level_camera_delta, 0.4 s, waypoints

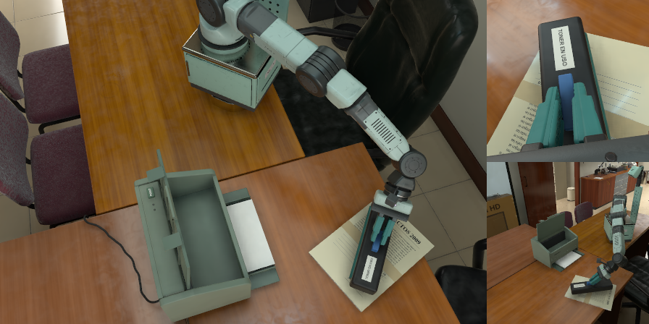R 362 1147 432, -28 68 -68, -93 0 38, 16. Camera 1235, 0 86 51, 100 1 0

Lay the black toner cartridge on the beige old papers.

R501513500500500500484
